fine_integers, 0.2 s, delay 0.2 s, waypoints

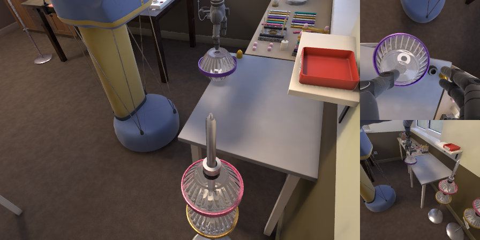R 638 44 934, 0 14 -99, -24 96 14, 89, tips 0 -57 177, 15 55 178, -15 55 179. Base. Camera 1083 -972 1500, -42 56 -71, 85 51 -10
63796,4373,93418,-3851,30954,2242,8946,0,-5679,17673,1517,5497,17830,-1517,5536,17858,0,0,0

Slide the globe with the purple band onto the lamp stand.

62541,1817,95523,-1776,30951,4424,15190,0,-8889,17781,1517,8670,17948,-1517,8485,17975,1,7,8
